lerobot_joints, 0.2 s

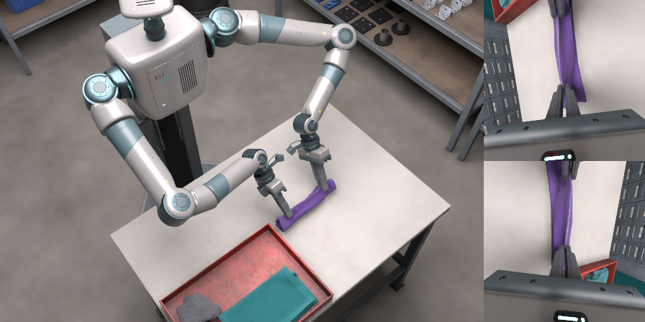R joints 68 5 -105 101 -151 80 19, 582 110 44, 56 12 -82, 83 -7 56, 4. L joints 67 58 -105 120 23 -54 1, 580 285 41, 56 -11 -82, -83 -8 -55, 7. Torso joints 791. Base. Camera 1256 -505 1690, -48 31 -82, 61 79 -6
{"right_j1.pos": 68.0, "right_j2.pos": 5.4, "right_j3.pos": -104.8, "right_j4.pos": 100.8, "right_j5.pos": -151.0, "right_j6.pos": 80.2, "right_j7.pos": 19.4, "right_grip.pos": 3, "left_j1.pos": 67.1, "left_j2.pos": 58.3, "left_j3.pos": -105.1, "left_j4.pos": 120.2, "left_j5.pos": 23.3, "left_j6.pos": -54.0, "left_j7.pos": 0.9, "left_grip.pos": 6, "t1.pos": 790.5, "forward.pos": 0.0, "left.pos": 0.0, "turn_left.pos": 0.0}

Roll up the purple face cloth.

{"right_j1.pos": 65.8, "right_j2.pos": 2.4, "right_j3.pos": -112.9, "right_j4.pos": 102.5, "right_j5.pos": -164.4, "right_j6.pos": 86.7, "right_j7.pos": 30.2, "right_grip.pos": 12, "left_j1.pos": 56.7, "left_j2.pos": 59.0, "left_j3.pos": -103.7, "left_j4.pos": 123.0, "left_j5.pos": -1.0, "left_j6.pos": -58.0, "left_j7.pos": 13.6, "left_grip.pos": 13, "t1.pos": 791.1, "forward.pos": 0.0, "left.pos": 0.0, "turn_left.pos": 0.0}
